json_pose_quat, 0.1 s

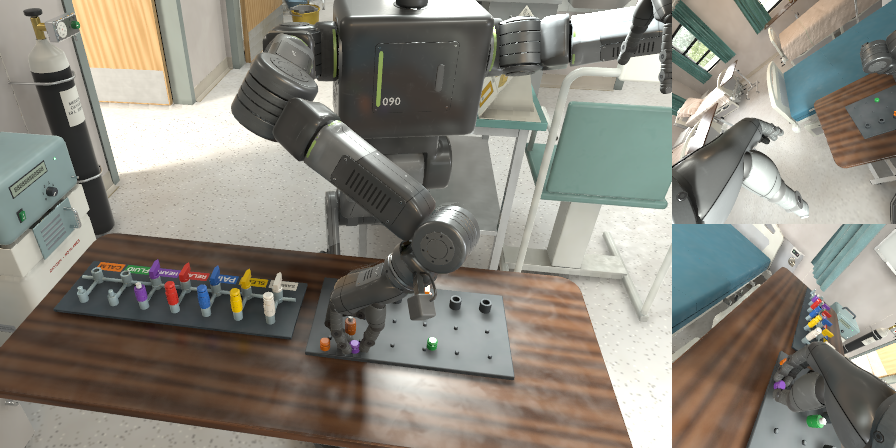R 525 -160 894, 0 -1 -100, -31 -95 1, 8, tips 15 36 126, 24 58 126, 6 59 126, -10 40 66, -22 39 59. L 354 269 1226, 0 0 -100, -100 0 0, 96, tips 15 12 123, 21 -106 124, 4 -106 125, -13 -107 122, -28 -104 102. Base. Camera 1052 -239 1476, -82 8 -57, 9 100 0
{"right": {"position": [0.525, -0.160, 0.894], "rotation": [0.003, 0.988, -0.156, 0.001], "gripper": 0.008, "thumb": [0.015, 0.036, 0.126], "index": [0.024, 0.058, 0.126], "middle": [0.006, 0.059, 0.126], "ring": [-0.010, 0.040, 0.066], "little": [-0.022, 0.039, 0.059]}, "left": {"position": [0.354, 0.269, 1.226], "rotation": [0.001, 0.708, -0.707, 0.000], "gripper": 0.096, "thumb": [0.015, 0.012, 0.123], "index": [0.021, -0.106, 0.124], "middle": [0.004, -0.106, 0.125], "ring": [-0.013, -0.107, 0.122], "little": [-0.028, -0.104, 0.102]}, "base": [0.000, 0.000, 0.000]}

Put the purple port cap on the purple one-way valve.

{"right": {"position": [0.525, -0.160, 0.895], "gripper": 0.000, "thumb": [0.017, 0.050, 0.121], "index": [0.023, 0.052, 0.124], "middle": [0.006, 0.056, 0.123], "ring": [-0.010, 0.040, 0.063], "little": [-0.022, 0.039, 0.057]}, "left": {"position": [0.354, 0.270, 1.225]}}
